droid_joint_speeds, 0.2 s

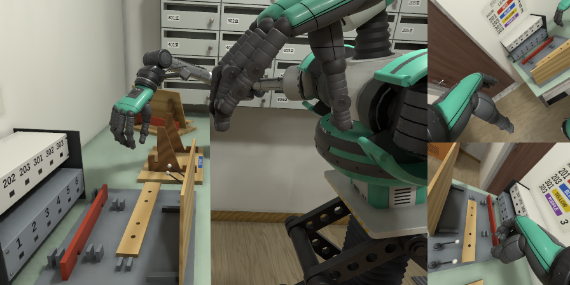R joints 86 42 -63 92 89 -71 -17, 577 -93 168, 0 0 -100, 47 88 0, 25, tips 15 27 124, 21 67 126, 4 66 125, -12 67 121, -27 69 109. L joints 104 108 -41 134 108 -94 32, 315 344 355, -1 0 -100, -100 -1 1, 96, tips 15 12 123, 21 -106 124, 4 -106 125, -13 -107 122, -28 -104 102. Torso joints 179. Base. Camera 382 631 423, 0 -95 -32, -100 -2 5

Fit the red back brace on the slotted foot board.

[0.12, -0.33, -0.27, -0.03, -0.62, 0.19, 1.09, 0.74, 0.000, 0.000, 0.000, 0.000, 0.000, 0.000, 0.000, 0.000, 0.000, 0.000, 0.000, 0.000, 0.000, 0.000, 0.000, 0.00, -0.02, 0.02, -0.01, 0.00, -0.02, 0.01, 0.00, 0.000, 0.000, 0.000, 0.000, 0.000, 0.000, 0.000, 0.000, 0.000, 0.000, 0.000, 0.000, 0.000, 0.000, 0.000, -0.005, 0.000, 0.000, 0.00]
